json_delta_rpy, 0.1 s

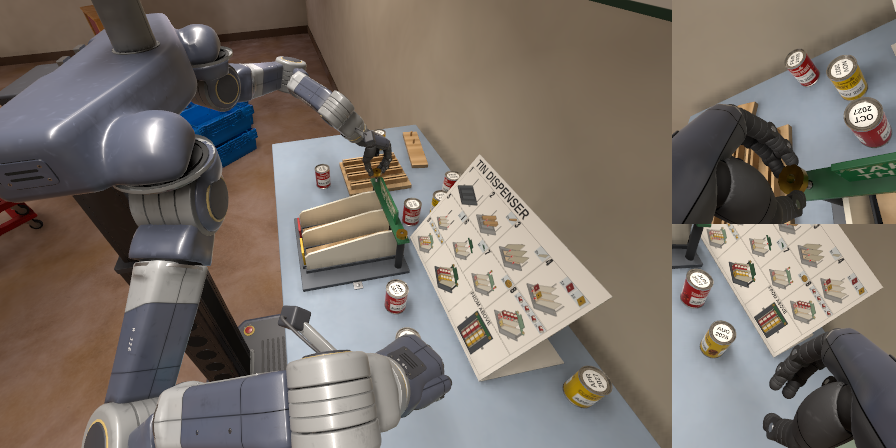R 334 -440 242, 0 0 -100, 86 50 0, 21, tips 15 29 124, 24 65 126, 7 65 126, -10 40 66, -22 39 60. L 472 171 166, 1 0 -100, -94 -35 -1, 19, tips 16 -28 124, 23 -63 125, 7 -60 125, -10 -43 56, -22 -42 51. Base. Camera 247 -596 720, 9 71 -69, 98 -17 -5

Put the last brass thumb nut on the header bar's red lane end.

{"left": {"position": {"x": -0.1, "y": -0.6, "z": -0.9}, "rotation": {"roll": -1.2, "pitch": -0.3, "yaw": 0.0}, "grip": 0.05}}
